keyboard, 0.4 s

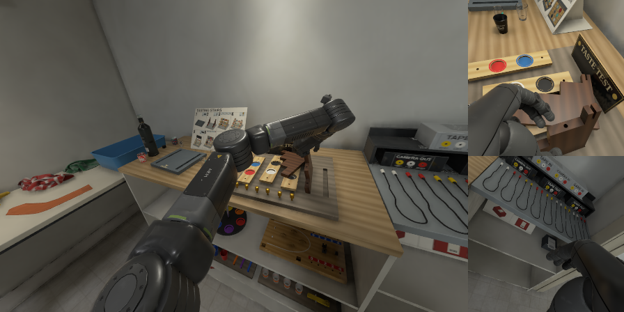R 452 212 -155, 6 100 6, 66 -9 75, 96, tips 15 -12 123, 21 106 124, 4 106 125, -13 107 122, -28 104 102. L 275 299 582, 45 79 42, 86 -25 -44, 35, tips 14 -21 124, 24 -71 126, 6 -70 125, -10 -40 65, -22 -39 58. Base. Head 57 23. Camera 446, -5 45 89, 99 11 0

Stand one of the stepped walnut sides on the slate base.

L> d3 f40 w10 q1 x2 thumb 1 -1 0 index -1 1 0 little 0 0 1
